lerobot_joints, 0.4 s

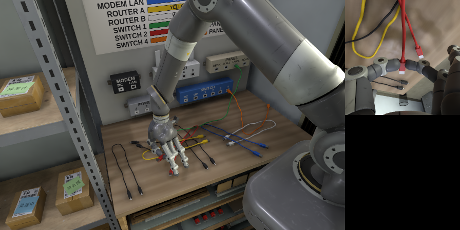R joints -16 47 -4 106 10 40 152, 539 152 54, -12 12 -99, -97 -25 8, 8, tips 0 -16 157, 30 101 174, 0 15 159, -30 101 173. Torso joints 884. Base. Camera 2 438 711, 68 -44 -59, -56 -82 -4
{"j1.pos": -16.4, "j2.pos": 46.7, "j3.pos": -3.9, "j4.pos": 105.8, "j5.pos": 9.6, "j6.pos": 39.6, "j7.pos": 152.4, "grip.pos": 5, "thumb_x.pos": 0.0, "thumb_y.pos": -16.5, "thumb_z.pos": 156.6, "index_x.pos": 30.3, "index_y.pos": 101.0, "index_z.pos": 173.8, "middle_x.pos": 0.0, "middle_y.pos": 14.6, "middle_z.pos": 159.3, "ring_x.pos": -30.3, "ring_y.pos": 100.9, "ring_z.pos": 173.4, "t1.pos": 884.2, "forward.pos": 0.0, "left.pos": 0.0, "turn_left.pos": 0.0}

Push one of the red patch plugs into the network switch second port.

{"j1.pos": -16.0, "j2.pos": 47.2, "j3.pos": -3.9, "j4.pos": 105.4, "j5.pos": 9.6, "j6.pos": 39.6, "j7.pos": 152.0, "grip.pos": 0, "thumb_x.pos": 0.0, "thumb_y.pos": -9.3, "thumb_z.pos": 152.5, "index_x.pos": 30.3, "index_y.pos": 97.0, "index_z.pos": 175.8, "middle_x.pos": 0.0, "middle_y.pos": 0.6, "middle_z.pos": 151.3, "ring_x.pos": -30.3, "ring_y.pos": 95.4, "ring_z.pos": 176.1, "t1.pos": 884.2, "forward.pos": 0.0, "left.pos": 0.0, "turn_left.pos": 0.0}
